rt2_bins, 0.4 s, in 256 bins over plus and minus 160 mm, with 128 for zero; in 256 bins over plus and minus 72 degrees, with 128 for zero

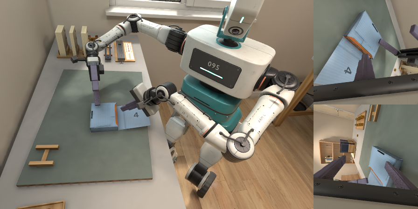R 437 -362 915, 54 75 -37, -21 -30 -93, 127. L 376 -252 879, 12 -69 -71, 11 -70 70, 0. Base. Camera 834 210 1504, -62 -40 -67, -62 78 11

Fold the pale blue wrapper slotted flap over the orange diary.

0 128 128 128 128 128 128 0 91 193 125 128 128 128 186 128 128 128
